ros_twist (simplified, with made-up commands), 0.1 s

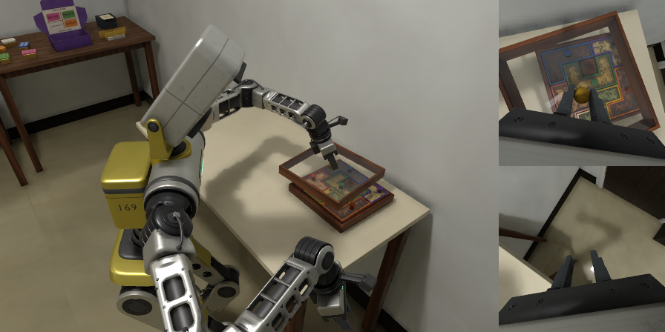R 430 -330 148, 40 -8 -91, -20 -98 0, 33. L 530 251 125, 42 4 -91, 9 -100 0, 27. Base. Camera 208 -778 917, 3 79 -61, 100 -4 -1

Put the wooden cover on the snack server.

right_twist: {linear: {x: 0.000, y: 0.000, z: 0.000}, angular: {x: 0.00, y: 0.00, z: 0.00}}
right_gripper: {position: 0.033}
left_twist: {linear: {x: 0.093, y: -0.088, z: -0.065}, angular: {x: 0.01, y: 0.04, z: -0.29}}
left_gripper: {position: 0.017}
cmd_vel: {linear: {x: 0.000, y: 0.000}, angular: {z: 0.00}}
